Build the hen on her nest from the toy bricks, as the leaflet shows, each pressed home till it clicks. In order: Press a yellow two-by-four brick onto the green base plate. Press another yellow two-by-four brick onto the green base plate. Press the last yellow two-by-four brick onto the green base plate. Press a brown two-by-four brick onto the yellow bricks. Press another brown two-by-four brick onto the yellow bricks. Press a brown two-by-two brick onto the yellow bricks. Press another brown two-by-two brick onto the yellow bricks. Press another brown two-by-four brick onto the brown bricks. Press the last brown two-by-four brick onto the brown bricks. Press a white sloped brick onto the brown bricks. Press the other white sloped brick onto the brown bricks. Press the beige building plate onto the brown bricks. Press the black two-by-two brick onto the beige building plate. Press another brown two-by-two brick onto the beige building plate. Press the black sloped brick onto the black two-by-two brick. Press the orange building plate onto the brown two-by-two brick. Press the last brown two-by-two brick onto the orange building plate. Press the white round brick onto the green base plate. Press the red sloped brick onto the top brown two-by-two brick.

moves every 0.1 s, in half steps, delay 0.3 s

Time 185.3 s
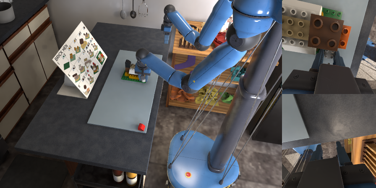C545 R550732615500600500518499598042e598696554 L508745524505597523598500479030e564691456

hold
L500500500
L500500500500500500511
hold
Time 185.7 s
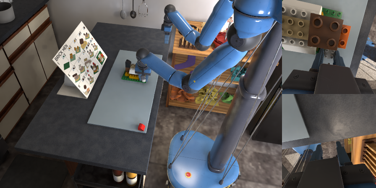C545 R550732615500600500518499598042e598696554 L509745524505597523598500479030e564690456

hold
hold
L500496500
L500474500
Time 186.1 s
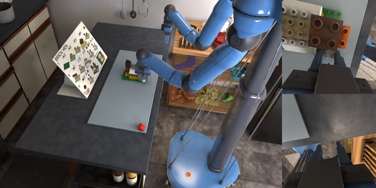C545 R550732615500600500518499598042e598696554 L509745524505597523598500479041e564690456

L500448500500500500505
L500436500
L500438494500498500500
L500454467498486500500
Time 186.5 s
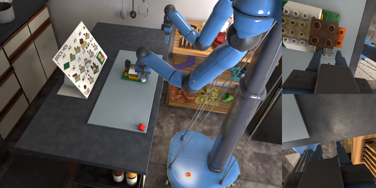C545 R550732615500600500518499598042e598696554 L508737524505597523598500479046e564690456

L497474441496472499500
L495490425494464500500
L496502420494464500500
L498508420494464500500
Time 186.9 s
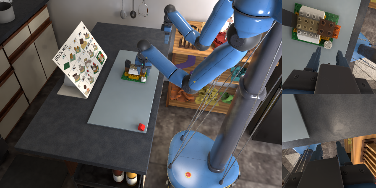C545 R550732615500600500518500598042e598696554 L508729517502597522599500490046e565692453

L498510420493462498500
L496510420493462498500
L497508422493464498500
L497508422493464498500
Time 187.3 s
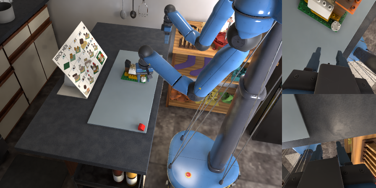C545 R550732615500600500518499598042e598696554 L507730497497598517598500522046e571695445

L496508420493464498500
L498510420493464498500
L498510420493462498500
L498508420495462497500
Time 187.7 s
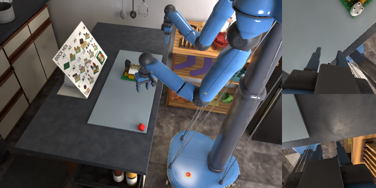C545 R550732615500600500518500598042e598696554 L506732482494599512589499545046e576697438

L498508420495464495500
L498508422495464495500
L498508422495462495500
L498510422495462495500
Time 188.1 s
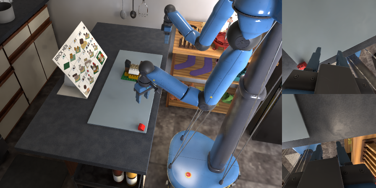C545 R550732615500600500518500598042e598696554 L505734462495600506571499571046e580698434

L498510422495464495500
L498512422497464495500
L499516424497464495500
L501520438497470497500
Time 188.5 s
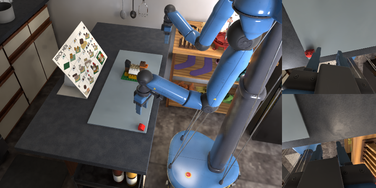C545 R550732615500600500518499598042e598696554 L505736447497600502551500586046e582698432

L501522454497480497500
L500514475498490499500
L500504492
hold
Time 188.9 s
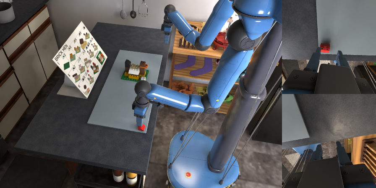C545 R550732615500600500518499598042e598696554 L505741433500600500530500596046e583698430

L500500502500500500500
L500502502
L500518500
L500534498
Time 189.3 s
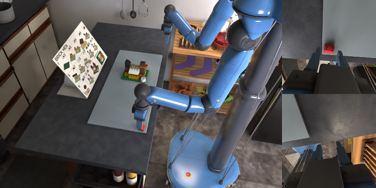C545 R550732615500600500518499598042e598696554 L505741432500600500529500596046e583698430

L500534498
L500522500
hold
L502502501
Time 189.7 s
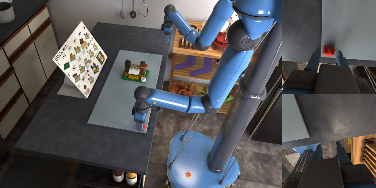C545 R550732615500600500518499598042e598696554 L504747432500600500529500596046e583699430

L500500500500500500460
L500500500500500500460
L500500500500498500460
hold
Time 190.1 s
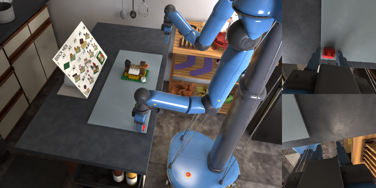C545 R550732615500600500518499598042e598696554 L504748432500600500529500596046e584699430

L500498500500500500469
hold
L500494500
L500472500
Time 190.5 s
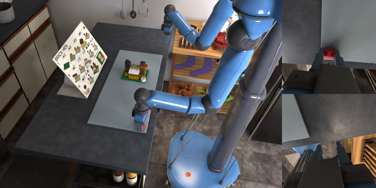C545 R550732615500600500518499598042e598696554 L504748432500600500528500596030e584699430

L501448504
L500442533
L501450568
L501466593500498500500
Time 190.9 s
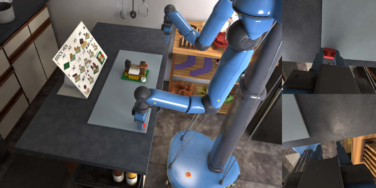C545 R550732615500600501518499598042e598696554 L505740434500600500528500596030e583698430

L502480603
L503490607501498498500
L501492607
L501490607502498500500
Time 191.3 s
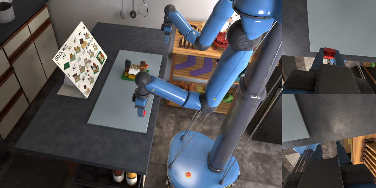C545 R550732615500600501518499598042e598696554 L505734454500600499527501596030e579698433

L501488607502496501500
L501488607
L501486607502498500500
L501484607
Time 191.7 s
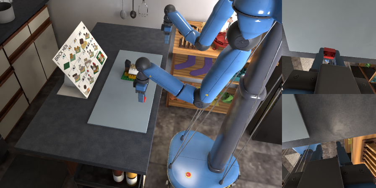C545 R550732615500600501518499598042e598696554 L506731478500600500525501597030e573696440

L501480607502498500500
L502474605
L502468603500498500500
L501464601
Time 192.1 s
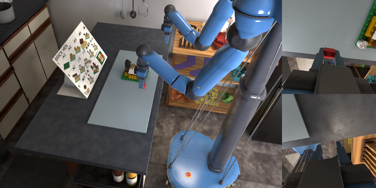C545 R550732615500600501518499598042e598696554 L506727501500600500524500597030e566692451

L501462599502498500500
L502460595
L502464586502498501500
L501488568
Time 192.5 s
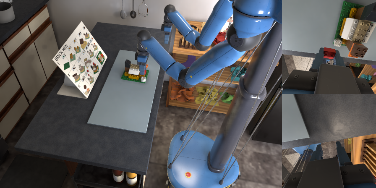C545 R550732615500600501518499598042e598696554 L506721521500600499523501597030e559685465

L500512548500498500500
L500514525
hold
hold
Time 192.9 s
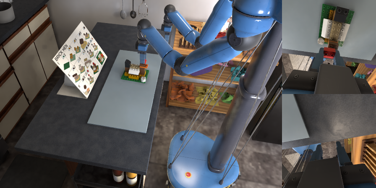C545 R550732615500600500518499598042e598696554 L507718536500600499521501598030e555677476

hold
L498498499500502500500
L494496500500504500500
L496498499500504500500
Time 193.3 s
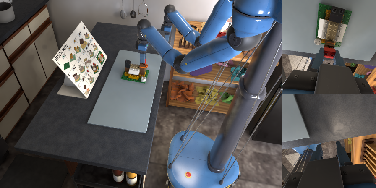C545 R550732615500600501518499598042e598696554 L507719537500600500521500598030e555677476

L498502500
L500506500
L500508500
L501512498
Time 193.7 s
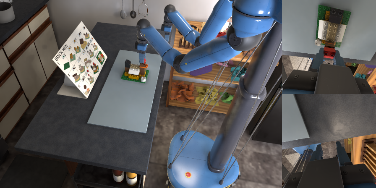C545 R550732615500600500518499598042e598696554 L506719537500600500523500597030e555677476

L502516500
L501522498
L500526498
L500524498
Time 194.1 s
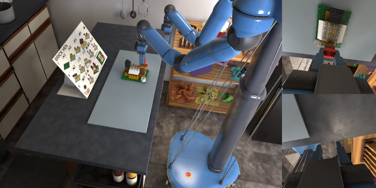C545 R551732615500600501518499598042e598696554 L506720537500600500523500597030e555677476

hold
L501510498
L501500498
L501496498
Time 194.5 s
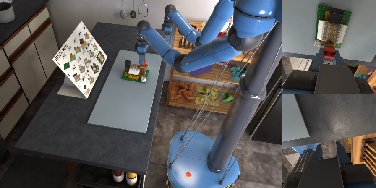C545 R551732614500600501518499598042e598696554 L506721537500600500523500597030e555676476

hold
hold
hold
hold
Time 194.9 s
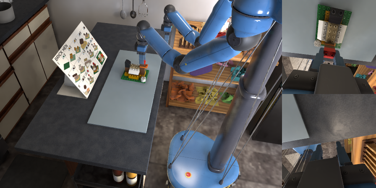C545 R550732615500600500518500598042e598696554 L506721537500600500523500597030e555677476

hold
L499498502
L499498502500500500511
L500498500
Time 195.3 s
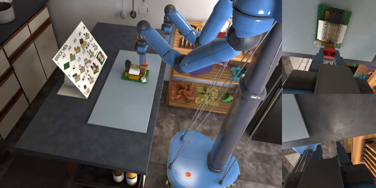C545 R550732615500600501518499598042e598696554 L506720537500600500523500597030e555677476

hold
hold
hold
hold
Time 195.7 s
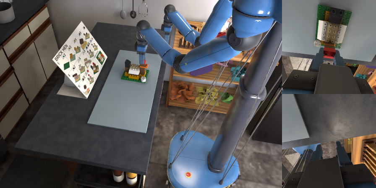C545 R550732615500600500518499598042e598696554 L506720537500600500523500597041e555677476

L500490500
L500470500
L488462486
L467468461
L461490436
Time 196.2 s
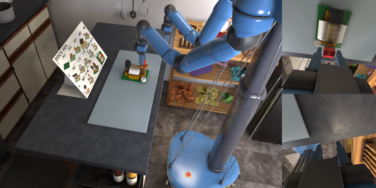C545 R550732615500600500518499598042e598696554 L506718537500600500523500597041e555676476

L471518421
L490538414
L507544414
L521544414
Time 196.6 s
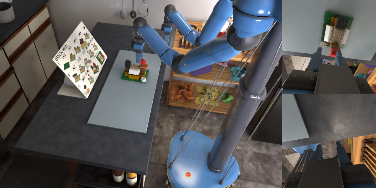C545 R550732615500600500518500598042e598696554 L499714527500600500523500597041e553679470

L528542414
L526536417
L519530421
L513524431
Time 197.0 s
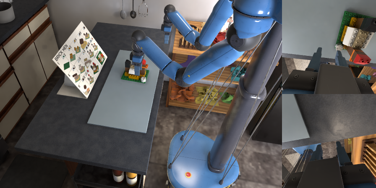C545 R550732615500600500518500598042e598696554 L502725506500600500523500597041e561689456

L506516445
L501508465
L500502485
hold
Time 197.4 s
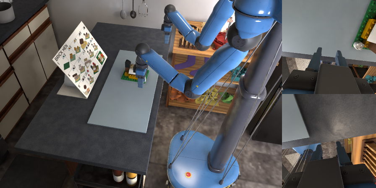C545 R550732615500600500518499598042e598696554 L505730490500600500523500597041e568694447

hold
hold
hold
hold
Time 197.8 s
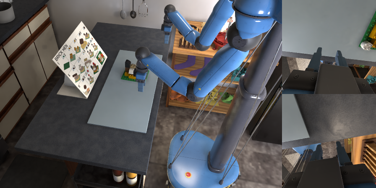C545 R550732615500600500518499598042e598696554 L505730488500600500523500597041e568694446

hold
hold
hold
hold
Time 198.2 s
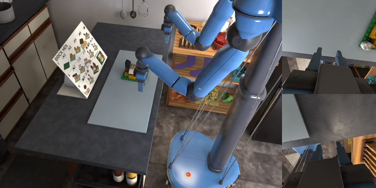C545 R550732615500600501518499598042e598696554 L505730488500600500523500597041e568694446

hold
hold
hold
hold
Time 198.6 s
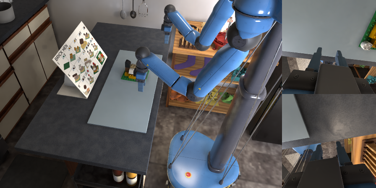C545 R550732615500600500518499598042e598696554 L505730489500600500523500597041e568694446

hold
hold
hold
hold
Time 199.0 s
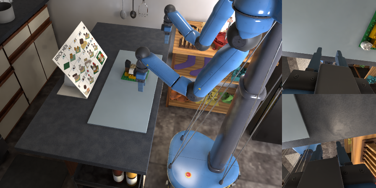C545 R550732615500600500518499598042e598696554 L505730488500600500523500597041e568694446

done
